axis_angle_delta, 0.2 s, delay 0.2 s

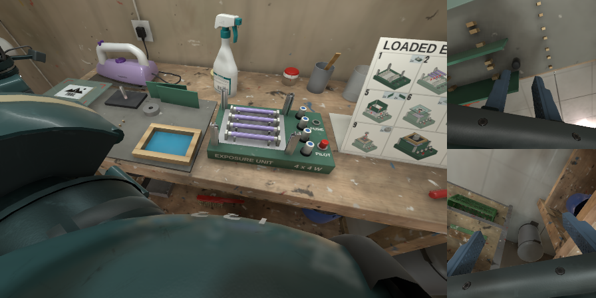R 289 -366 162, 1 -1 -100, 49 87 0, 110. L 112 689 97, -1 -1 -100, -10 -100 1, 31. Base. Head 36 50. Camera 91 45 422, 52 38 -77, 59 -81 0

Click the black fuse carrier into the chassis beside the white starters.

right position: 0.0 0.0 0.0
left position: -0.4 0.8 -3.3; rotation: 0.91 0.25 -0.34 0.3
base: 0.0 0.0 0.0
head: -0.2 0.0
